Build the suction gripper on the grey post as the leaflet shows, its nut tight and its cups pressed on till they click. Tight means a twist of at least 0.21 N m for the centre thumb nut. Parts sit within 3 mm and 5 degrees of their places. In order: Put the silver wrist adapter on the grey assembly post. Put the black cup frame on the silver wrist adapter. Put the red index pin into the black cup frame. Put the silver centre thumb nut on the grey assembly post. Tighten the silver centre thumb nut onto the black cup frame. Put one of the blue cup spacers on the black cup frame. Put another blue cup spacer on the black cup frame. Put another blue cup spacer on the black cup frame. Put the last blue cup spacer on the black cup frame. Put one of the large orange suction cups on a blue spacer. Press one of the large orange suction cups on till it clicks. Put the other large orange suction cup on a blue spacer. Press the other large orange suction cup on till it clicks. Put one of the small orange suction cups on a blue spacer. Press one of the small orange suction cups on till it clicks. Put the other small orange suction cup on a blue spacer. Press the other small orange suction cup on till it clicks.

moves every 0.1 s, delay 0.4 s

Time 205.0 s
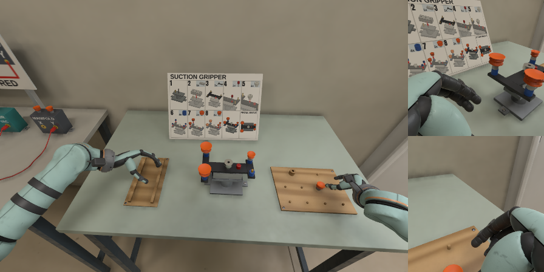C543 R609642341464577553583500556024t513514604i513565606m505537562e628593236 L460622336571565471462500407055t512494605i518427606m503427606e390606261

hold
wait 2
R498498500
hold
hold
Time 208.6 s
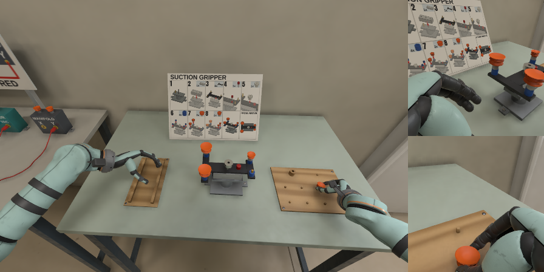C543 R606652344464577553583500556010t513523604i513554606m505537557e624599239 L460623336571565471462500407055t512494605i518427606m503427606e391606261

R467465500501493500500
R462467500500492500500
R459470499499492500500
R456474499500492500500
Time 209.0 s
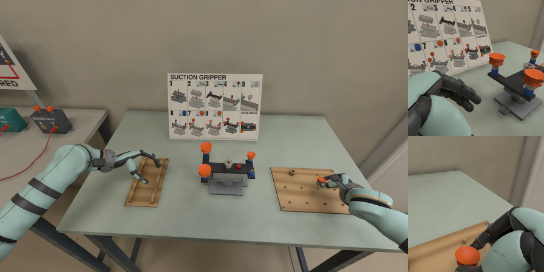C543 R601641344462577552581500559010t513523604i513554606m505537554e627594240 L460623336571565471462500407055t512494605i518427606m503427606e391606261

R454479500500492501500e492505520
R453483500500492501500e489507523
R452487499500492500500e485511524
R451489499500492500500e482514524
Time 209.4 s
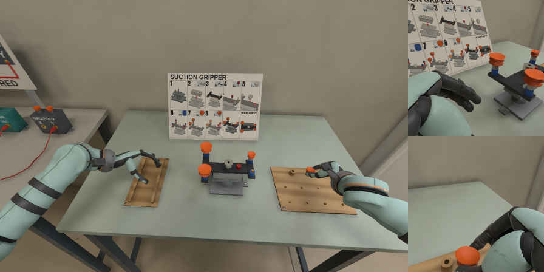C543 R584627344457577547574500567009t513523604i513554606m505537554e626593246 L460622336571565471462500407055t512494605i518427606m503427606e391606261

R451491499500492501500e479514525
R453493499500493501500e478513524
R458496499500494500500e478511521
R472502499500495500500
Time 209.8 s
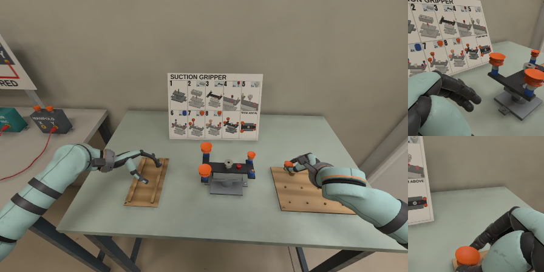C543 R565622344452577543567500575009t513523604i513554606m505537554e622596254 L460622336571565471462500407055t512494605i518427606m503427606e391606261

R486508499
R495506499
hold
hold
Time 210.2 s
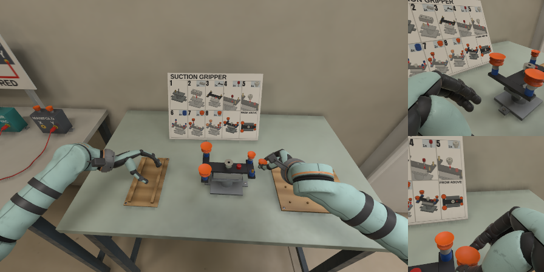C543 R543620343448577537558500582009t513523604i513554606m505537554e611603265 L460623336571565471462500407055t512494605i518427606m503427606e391606261

hold
hold
hold
R501499498501500500500
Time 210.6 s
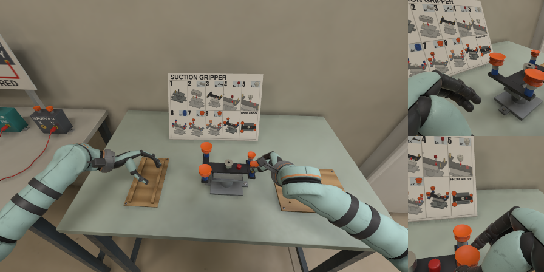C543 R541622343447577536557500582011t513522604i512555606m505537554e610604265 L460623336571565471462500407055t512494605i518427606m503427606e391606261

R501499498502500500500
R500499498503500500500
R500500498
R500501499501500500500
R500502500
R501502499
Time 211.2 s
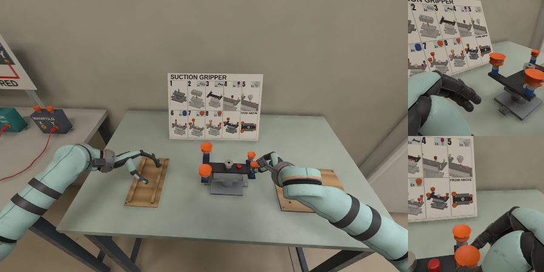C543 R541622343447576538557499582012t513522605i512555606m505537554e610605264 L460623336571565471462500407055t512494605i518427606m503427606e391606261

R501503499
R500503499
R500503499
hold
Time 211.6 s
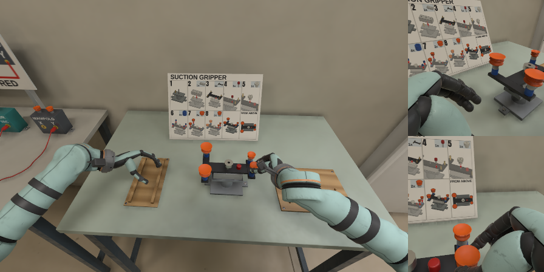C543 R541623343447575539557498582012t513522605i512555606m505537554e610605263 L460623336571565471462500407055t512494605i518427606m503427606e391606261

hold
hold
hold
hold
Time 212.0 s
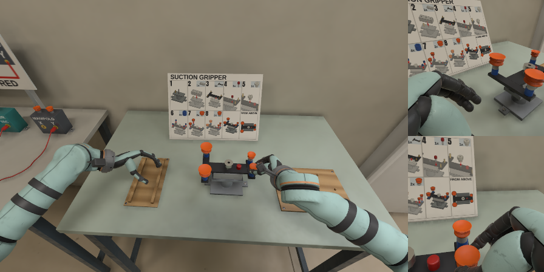C543 R541625343447575539557498582012t513522605i512555606m505537554e610606263 L460623336571565471462500407055t512494605i518427606m503427606e391606261

R501499498
hold
hold
hold
Rt500504499i501495499
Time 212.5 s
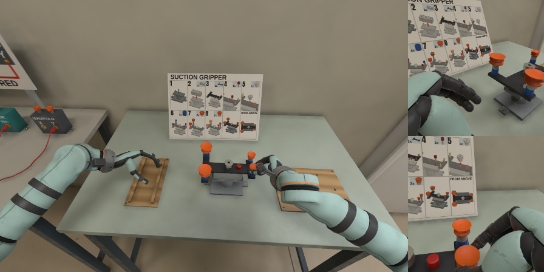C543 R541625343447575539557498582012t513522605i512555606m505537554e610606263 L460623336571565471462500407055t512494605i518427606m503427606e391606261

Rt499500500i500499500
Rt500499500i500501500
Rt500498500i500502500
Rt500498500i500502500
Rt500497500i500503500
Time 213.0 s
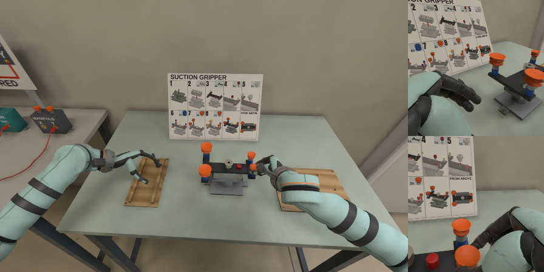C543 R541625343447575539557498582013t513521605i512556606m505537554e610606262 L460623336571565471462500407055t512494605i518427606m503427606e391606261

Rt500495500i500506500m500500503
Rt500497500i500504499m500500505
Rt500499500m500500505
Rm500500505
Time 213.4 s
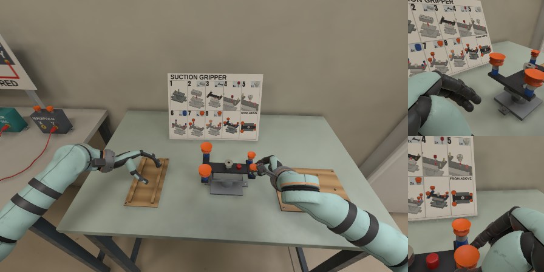C543 R541625343447575539557498582016t513519605i512559606m505537554e610606262 L460623336571565471462500407055t512494605i518427606m503427606e391606261

hold
hold
Rm500500501
R500498499
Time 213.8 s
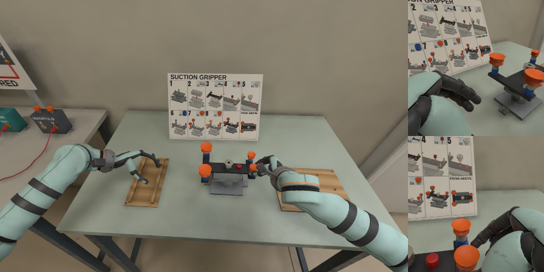C543 R541625343447575539557498582021t512516605i512562605m505537559e610606262 L460623336571565471462500407055t512494605i518427606m503427606e391606261

Rm500500501
hold
R501496499
R501492499
R500490499
R500490499
R500491500498500497500t500506500i500495500
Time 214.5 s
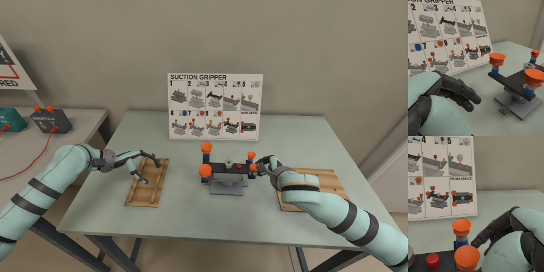C543 R541625343447575539557498582020t513516605i512563605m505536562e610606262 L460623336571565471462500407055t512494605i518427606m503427606e391606261

R499493500495500493500t500512500i500489500
R499495500492500491500t500512500i501488500e494492520
R499496500492500491500t501504499i501495499
R499496500493500491500t502517495i503484495m500500498
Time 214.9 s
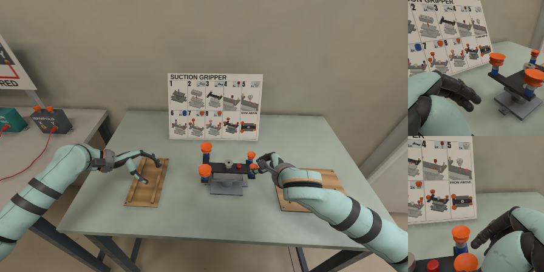C543 R541621343448577538557498582019t513517605i512562605m505536562e610605264 L460623336571565471462500407055t512494605i518427606m503427606e391606261

R499496500494500493500t500503500i500497500m499500500
R500497500495500495500t501513496i502488496m500500499
R500498499496500496500t502521489i503480489m500500498
R500497499t499500500i500501500m500500501
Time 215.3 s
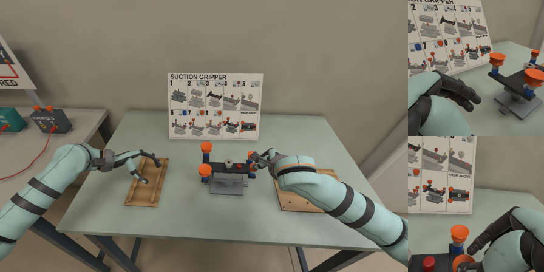C543 R541620343458586530556499583004t513527604i513552605m505536562e608602270 L460622336571565471462500407055t512494605i518427606m503427606e391606261

Rt500503499i500498500m500500497
R500500499t500493503i498506503m500500502
R500503499t500497501i499503501m500500501
R500505499t500495501i499503501
